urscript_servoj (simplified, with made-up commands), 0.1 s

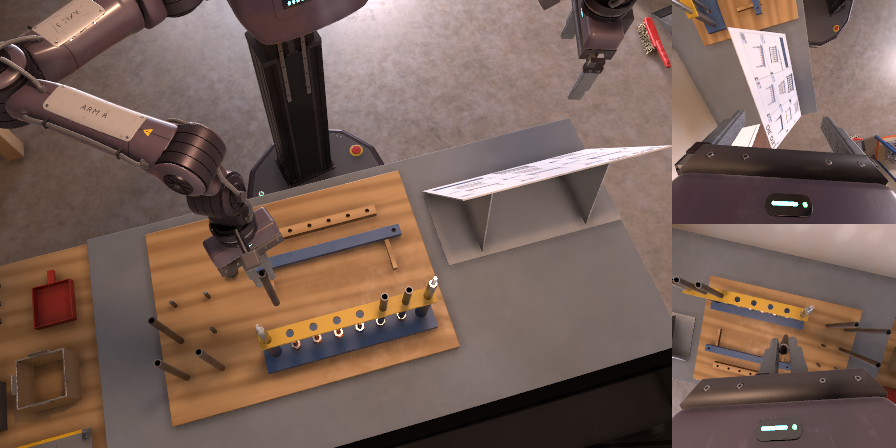R joints 111 68 -110 114 -70 -6 -51, 507 -293 316, 34 4 -94, 11 -99 0, 13. L joints 156 40 -147 103 -76 43 -167, 464 298 475, 0 0 -100, -86 50 0, 110. Torso joints 863. Base. Camera 831 -284 1216, -36 15 -92, 45 89 -3
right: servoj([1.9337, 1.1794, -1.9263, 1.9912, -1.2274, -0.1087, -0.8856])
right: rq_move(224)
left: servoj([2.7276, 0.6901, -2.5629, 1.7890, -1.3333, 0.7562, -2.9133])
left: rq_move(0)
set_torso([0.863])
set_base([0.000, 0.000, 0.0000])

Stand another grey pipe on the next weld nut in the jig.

right: servoj([1.9210, 1.0178, -1.8819, 1.9207, -1.2467, -0.0830, -0.7876])
right: rq_move(254)
set_base([0.000, 0.000, 0.0001])
